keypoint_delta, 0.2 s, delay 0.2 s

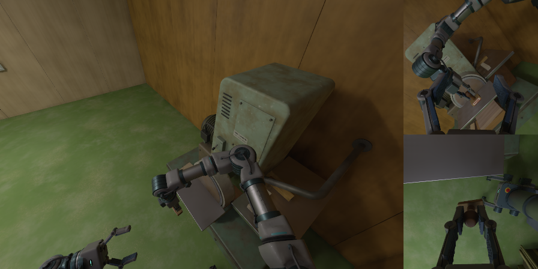R -118 748 335, 15 98 10, 55 0 -83, 24. L -229 609 149, 94 -1 34, 25 70 -67, 80. Base. Head -20 41. Camera 922, 0 66 75, 100 0 0

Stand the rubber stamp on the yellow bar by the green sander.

R544491499517501488494500497 L500500500 B500500500
